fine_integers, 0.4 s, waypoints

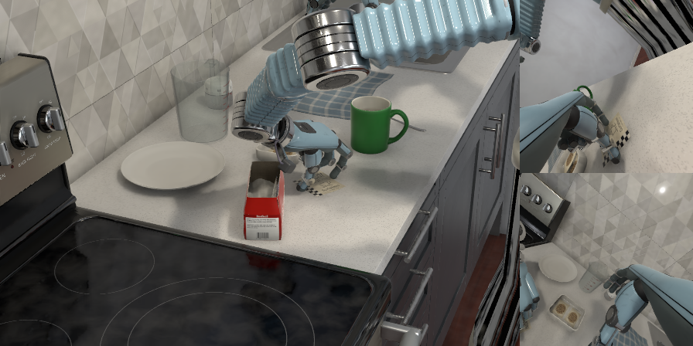R 454 -127 1170, 0 0 -100, 100 0 0, 108, tips 16 23 126, 25 155 127, 7 155 127, -11 156 122, -28 156 103. L 454 14 926, 22 -14 -97, 52 86 0, 29, tips 17 -53 128, 16 -126 127, 7 -70 79, -9 -63 65, -21 -61 57. Camera -54 1335 1684, 38 -80 -47, -91 -42 -3
45444,-12721,116971,-22213,-22211,8,10800,1608,2281,12634,2492,15524,12731,655,15511,12730,-1141,15582,12246,-2803,15588,10297,45369,1380,92643,7732,27827,-1079,2870,1685,-5269,12789,1629,-12626,12692,659,-6952,7851,-901,-6283,6541,-2065,-6071,5727

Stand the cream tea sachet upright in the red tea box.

45459,-12715,116971,-22214,-22213,1,10800,1608,2282,12635,2493,15526,12730,655,15507,12731,-1141,15580,12247,-2803,15589,10297,42030,1351,92514,6128,27685,-954,2431,1593,-5465,12787,1622,-12435,12710,760,-6847,7466,-927,-6313,6507,-1978,-6056,5698
